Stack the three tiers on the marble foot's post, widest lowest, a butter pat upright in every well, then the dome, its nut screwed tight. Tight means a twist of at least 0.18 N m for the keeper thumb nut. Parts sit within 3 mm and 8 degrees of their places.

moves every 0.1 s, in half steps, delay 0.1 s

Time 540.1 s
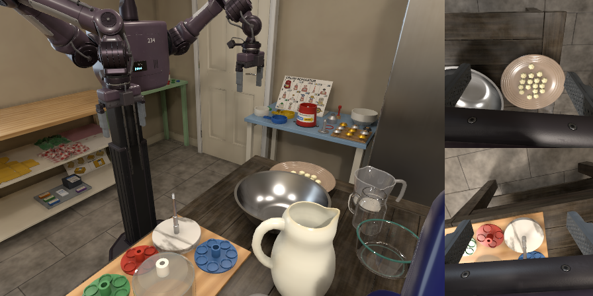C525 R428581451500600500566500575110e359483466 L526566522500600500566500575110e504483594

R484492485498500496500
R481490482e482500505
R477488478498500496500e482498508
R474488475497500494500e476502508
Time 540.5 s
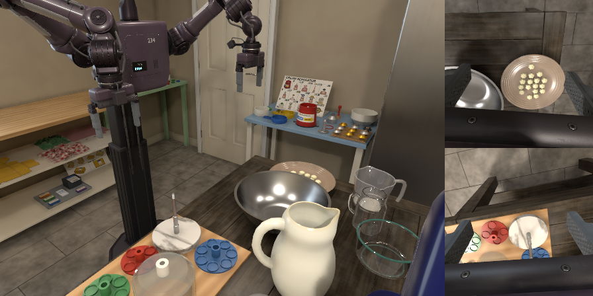C525 R425579447503600499566499575110e354484467 L526566522500600500566500575110e504483594

R471490475498500493500e471506508
R468490473498500493500e469508507
R465490473498500493500e466512507
R464492474500498492500e463516507
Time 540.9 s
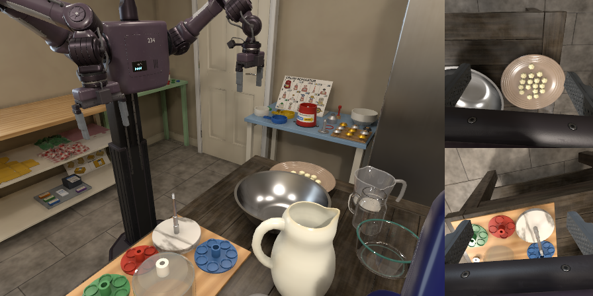C525 R418577440508600498566496575110e346486469 L526566522500600500566500575110e504483594

R464496477501496490500e462520508
R463500481501496490500
R466506487502494489500
R470510491502492489500
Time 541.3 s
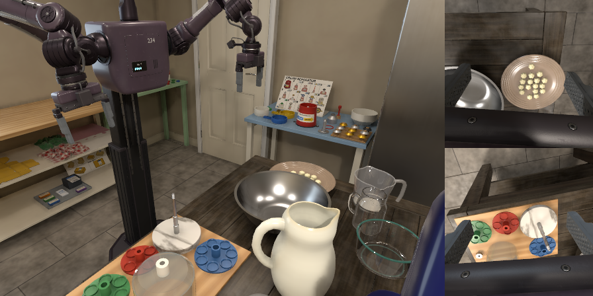C525 R410577435516599500563490577110e335491471 L526566522500600500566500575110e504483594

R473514494502488489500e465538503
R480518498502486486500e467546500
R487524505504484484500e470550497
R496526510504482484500e476554494
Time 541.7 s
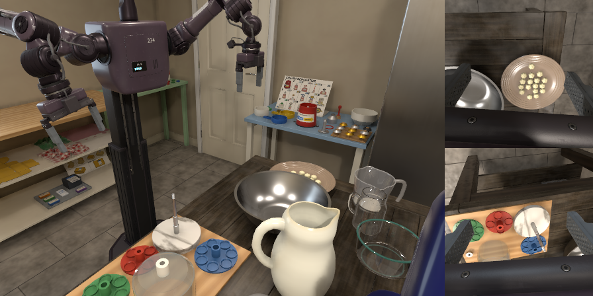C525 R405581433527596505553481582110e326500473 L526566522500600500566500575110e504483594

R505530515504478484500e480562489
R515532522502474483500e488564486
R524532528502470483500e498562482
R532530530502468483500e505564477
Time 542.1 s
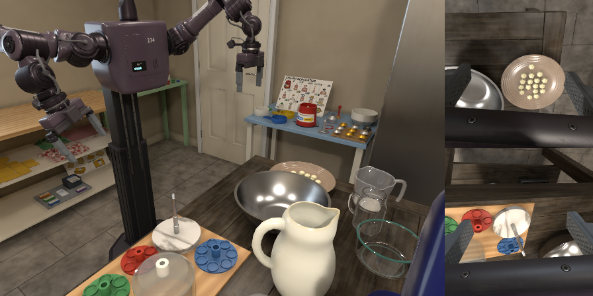C525 R407588436538592513534473590110e321512472 L526566522500600500566500575110e504483594

R539528534499466483500e515562475
R547526538497462483500e518560473
R552524541497458483500e529552469
R554520542494456483500
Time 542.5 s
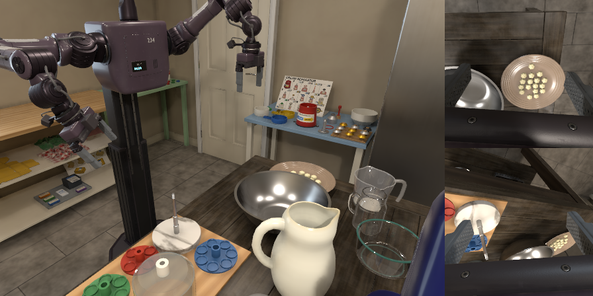C525 R417595443544586525503471596110e322525467 L526566522500600500566500575110e504483594

R554518545492456485500
R552512544490454485500e544532467 Le498500493
R551508542487454488500e547518467
R554504542483446486500e558510461
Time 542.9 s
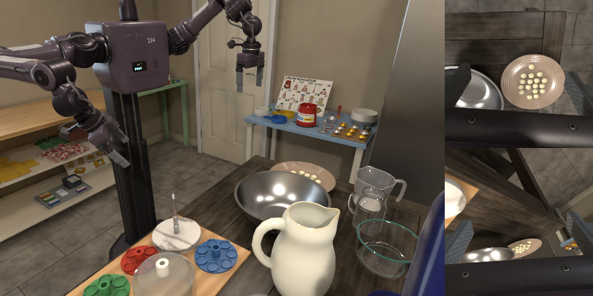C525 R428599452543583535469478593110e329533461 L526566522500600500566500575110e504483594

R547506538483448489500e560504463
R536504531483452492500e556496470
R529500525480454495500e554482474
R523498519479456496500e555476480
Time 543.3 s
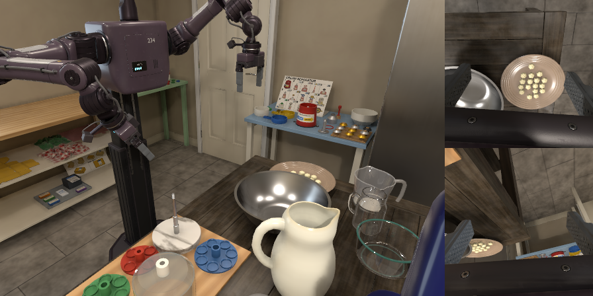C525 R438600459535585539434493574110e341533454 L526566522500600500566500575110e504483594

R519498512479458496500e550472481
R513498507479460499500e550470484
R508494497477460501500e552464488
R504492490479462502500e546458491
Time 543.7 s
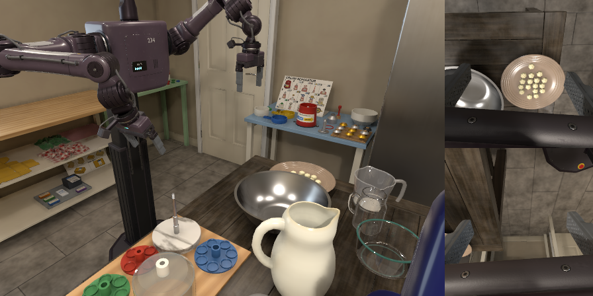C525 R442600461524591534413504549110e351527450 L526566522500600500566500575110e504483594

R500490486477466504500e542458496
R495490482477470504500e538456500
R492488479479472505500e531456502
R491486475480474506500e530458503
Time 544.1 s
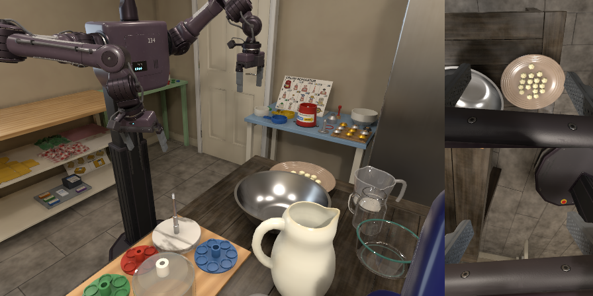C525 R442599457515596525404508526110e359518450 L526566522500600500566500575110e504483594

R489484473480478506500e527458506
R488482472483480506500e523462508
R486484474486482506500e521470506
R488484475486486506500e519470506
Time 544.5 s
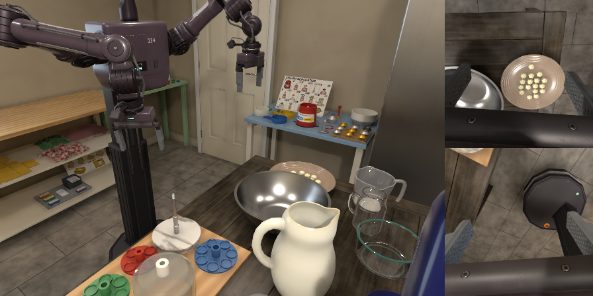C525 R440595450506599512400505505110e363509451 L526566522500600500566500575110e504483594

R488484478486488506500e517470508
R490486482489490506500e514476508
R491486486492492503500e513482507
R491488489493494502500e510488504
